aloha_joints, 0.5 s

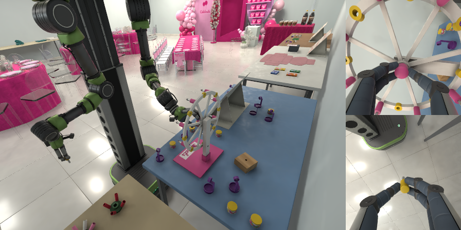R joints 79 -20 108 -36 -107 -65, 61 -447 107, -1 -1 -100, 95 -32 0, 6, tips 0 -13 144, 12 11 146, -12 11 146. L joints -29 -8 95 -32 -41 42, 594 50 257, 100 -5 7, 7 -1 -100, 16, tips 0 16 144, 12 -18 145, -12 -18 145. Torso joints 721. Base. Camera 953 -517 740, -57 61 -55, 77 64 -9
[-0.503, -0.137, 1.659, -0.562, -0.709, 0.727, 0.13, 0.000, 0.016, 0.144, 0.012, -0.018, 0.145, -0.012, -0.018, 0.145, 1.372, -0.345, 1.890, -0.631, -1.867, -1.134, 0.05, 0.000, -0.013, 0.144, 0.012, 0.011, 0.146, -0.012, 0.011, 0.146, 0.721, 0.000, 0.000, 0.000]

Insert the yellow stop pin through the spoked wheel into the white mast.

[-0.504, -0.138, 1.658, -0.564, -0.708, 0.730, 0.19, 0.000, 0.020, 0.145, 0.012, -0.022, 0.146, -0.012, -0.022, 0.146, 1.371, -0.345, 1.890, -0.631, -1.867, -1.134, 0.00, 0.000, 0.000, 0.139, 0.012, -0.001, 0.141, -0.012, -0.003, 0.140, 0.721, 0.000, 0.000, 0.000]
